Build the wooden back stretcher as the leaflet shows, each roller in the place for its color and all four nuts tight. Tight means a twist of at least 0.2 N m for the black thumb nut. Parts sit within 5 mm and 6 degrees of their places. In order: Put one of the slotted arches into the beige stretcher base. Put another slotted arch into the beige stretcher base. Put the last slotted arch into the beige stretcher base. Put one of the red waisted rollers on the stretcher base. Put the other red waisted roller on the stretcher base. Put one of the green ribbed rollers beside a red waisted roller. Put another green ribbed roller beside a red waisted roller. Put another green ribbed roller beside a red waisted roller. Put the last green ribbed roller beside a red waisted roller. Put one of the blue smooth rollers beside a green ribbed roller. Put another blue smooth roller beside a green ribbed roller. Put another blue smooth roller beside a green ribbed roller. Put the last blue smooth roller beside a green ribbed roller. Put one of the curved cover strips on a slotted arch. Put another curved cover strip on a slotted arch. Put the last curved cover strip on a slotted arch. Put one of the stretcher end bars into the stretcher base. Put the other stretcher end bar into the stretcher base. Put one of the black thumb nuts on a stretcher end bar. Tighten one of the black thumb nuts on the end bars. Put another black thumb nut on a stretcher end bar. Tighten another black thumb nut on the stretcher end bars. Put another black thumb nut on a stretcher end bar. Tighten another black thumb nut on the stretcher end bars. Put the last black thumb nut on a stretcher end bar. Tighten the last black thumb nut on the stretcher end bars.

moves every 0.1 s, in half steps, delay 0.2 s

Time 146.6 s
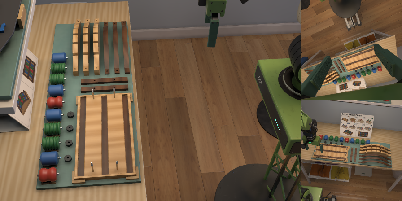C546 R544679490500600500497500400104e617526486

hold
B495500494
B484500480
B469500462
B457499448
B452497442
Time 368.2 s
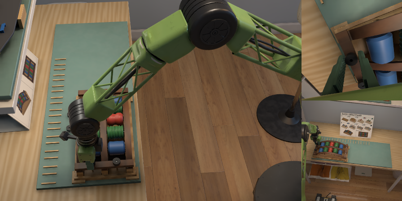C546 R451787444500600501507499600025e536646463

R501498502500580500500
R501498502500580500492
R501498502500580500500
R501498502500580500500
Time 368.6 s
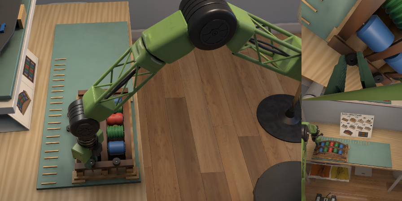C546 R451787445500600500555500583024e536646463

R500498500500580500500
R498498501500580500500
R498498501500580500500
R498498501500580500500
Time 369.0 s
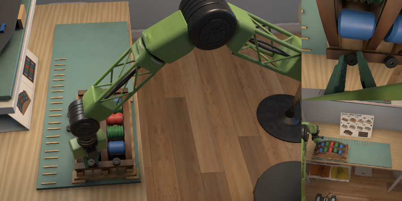C546 R451787445500600500596500529024e536646463

R498498501501580502500
R498498501501580502500
R498498501501580502500
R498498501501580502500
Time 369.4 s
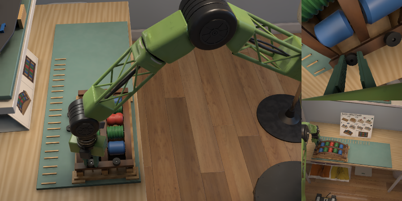C546 R452787445500600500597500475024e536646463

R498498501501580502500
R497498502501580502500
R497498502501580502500
R497498502503580500500
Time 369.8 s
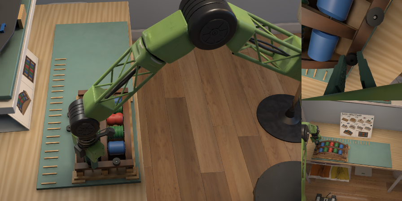C546 R452787445500600500559500419024e536646463

R497498502503580500500
R497498502501580502500
R497498502501580502500
R497498502501580502500
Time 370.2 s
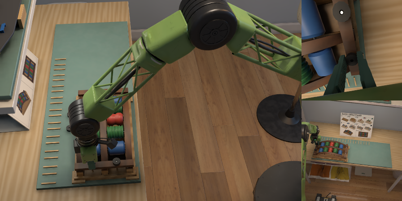C546 R452787445501600500509500400024e536646463

R497498502501580502500
R497498502501580502500
R498498504501580502500
R496498505501580502500
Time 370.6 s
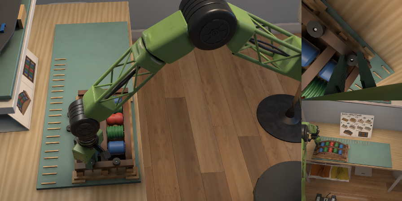C546 R452787444501600500449500414024e536646463

R496498505503580500500
R498498504503580500500
R498498504501580502500
R498498504501580502500
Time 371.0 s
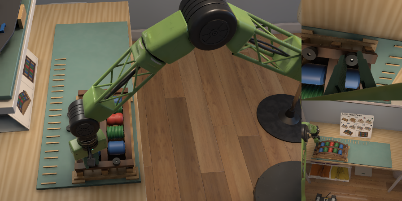C546 R452787444501600500409501459024e536647463

R499498506501580502500
R499498506503580500500
R499498506503580500500
R499498506501580502500
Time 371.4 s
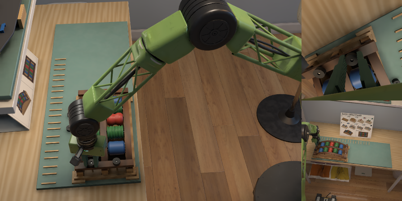C546 R451787444500600500402500520024e536646463

R499498506501580502500
R501498504503578500500
R501498504503574500500
R501498504503546500500
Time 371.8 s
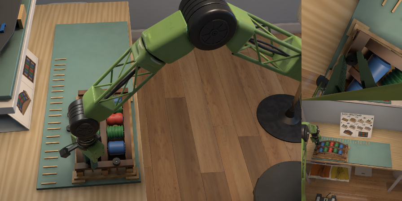C546 R451787444500600500437500578024e536647463

hold
R501498504502502499500
hold
hold
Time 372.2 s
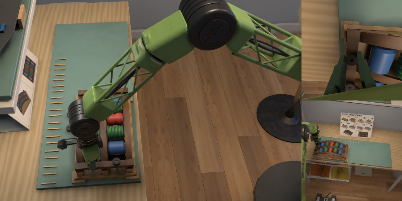C546 R451787444500600500461500592024e536647463

R500500500500500500500
hold
hold
hold
R500500500500500500500
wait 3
R500500500500498500510
R501500502500494500509
R500498503502486499500
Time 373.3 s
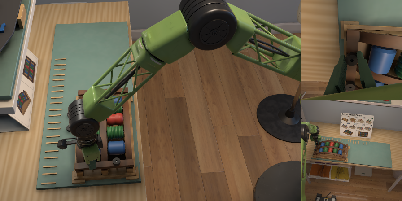C546 R451787444500600500462500592024e536647463

R500498503502460499500
R500500500500434500500
R500500500500424500500
R500500500500422500500
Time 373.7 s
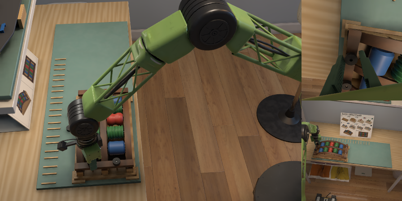C546 R451787445501600500442500581033e536647463

R500500500500422500500
R500500500500422500500
R500500500500422500500
R500500500499422498500
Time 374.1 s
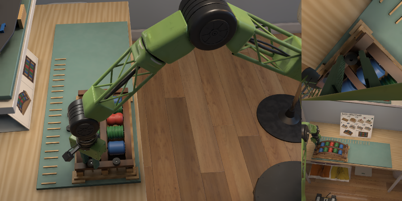C546 R451787445500600501406500534033e536646463

R500500500499422498500
R500500500500422500500
R500500500500422500500
R500500500500422500500
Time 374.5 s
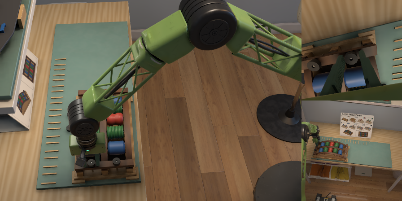C546 R451787445501600500402501481033e536647463

R500500500500422500500
R502500499500422500500
R500500500500422500500
R500500500500422500500
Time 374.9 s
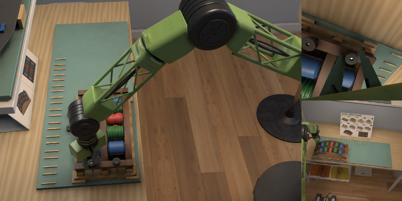C546 R451787445500600500435500424033e536646463

R500500500499422498500
R500500500499422498500
R500500500500422500500
R500500500500422500500
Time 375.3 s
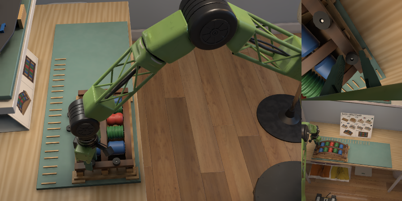C546 R451786445500600500483500401033e536646463

R500500500500422500500
R500500500500422500500
R500498500500422500500
R500500500500422500500
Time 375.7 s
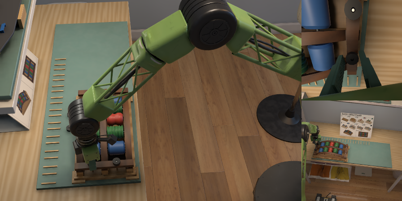C546 R451787445500600500549500413033e536646463

R500502500500422500500
R500500500500422500500
R500500500500422500500
R500500500500422500500
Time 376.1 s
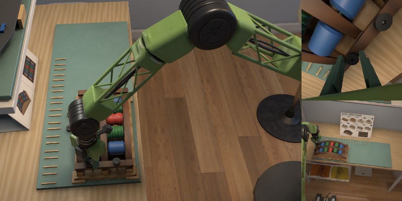C546 R451787445500600500586500450033e536646463

R500500500500422500500
R500500500500422500500
R500500500500422500500
R500500500500422500500
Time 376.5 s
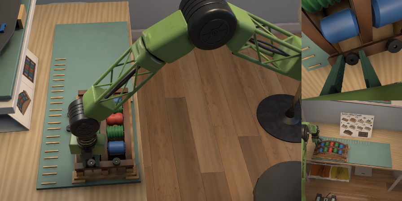C546 R451787445500600500600500508033e536646463

R500500500500422500500
R500500500500422500500
R500500500500422500500
R500500500500428500500
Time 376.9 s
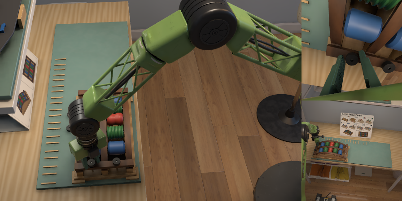C546 R451787445500600500572500569033e536646463

R500500500500456500500
hold
R500500500500498500500
hold
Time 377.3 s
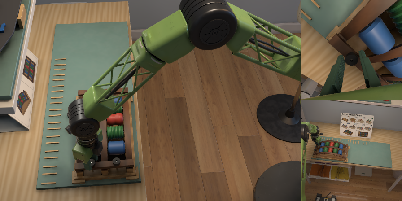C546 R451787445500600500538500592033e536646463

hold
R500500500500504500483
R500500500500512500500
R500500500500538500500
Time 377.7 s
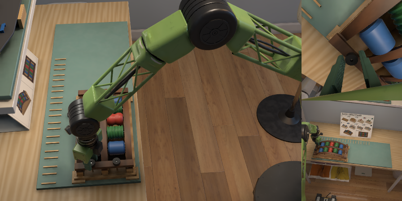C546 R451787445500600500538500593033e536646463

R500500500500566500500
R500500500500576500500
R500500500500578500500
R500500500500578500500
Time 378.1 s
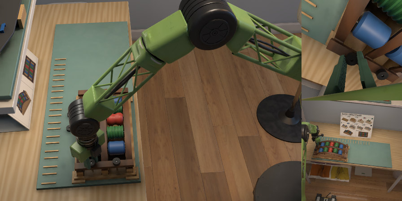C546 R451787445500600500568500573024e536646463

R500500500500578500500
R500500500500580500500
R500500500500580500500
R500500500500578500500
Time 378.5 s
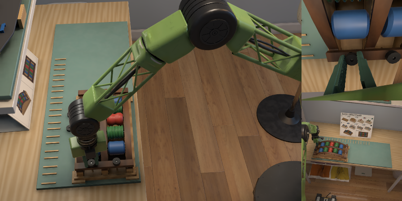C546 R451787445500600500599500514024e536646463

R497500500500578500500
R497500500500578500500
R497500500501578502500
R497500500501578502500
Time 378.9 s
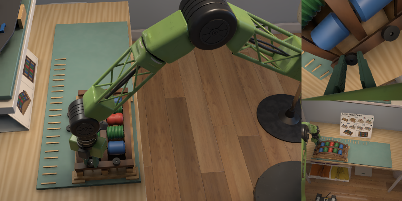C546 R452787445500600500592500462024e536646463

R497500500501578502500
R497500500501578502500
R497500500501580502500
R496500501503580500500
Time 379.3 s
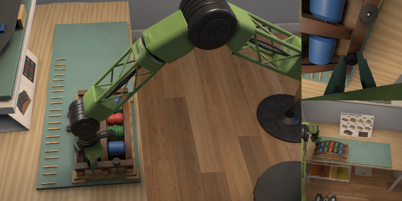C546 R452787445500600500548500412024e536646463

R496500501502578499500
R496500501501578502500
R497500502501578502500
R497500502501578502500
